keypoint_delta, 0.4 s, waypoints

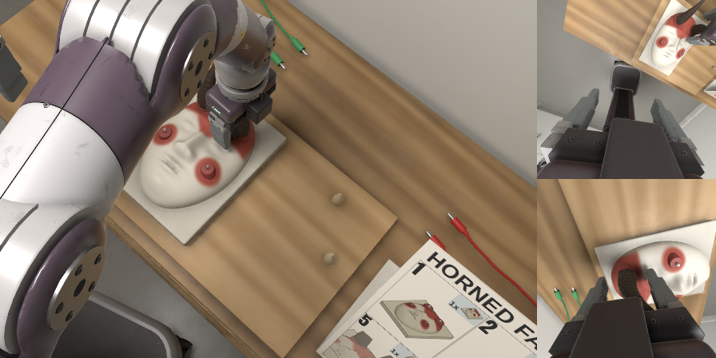R 0 754 371, 0 100 0, -68 0 -73, 72. L -281 492 300, 0 100 0, 91 0 -42, 94. Base. Camera 857, 6 94 35, 100 -6 0

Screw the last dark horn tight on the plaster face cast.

R499501500531499429473500571 L500500500499500499499500499 B500500500
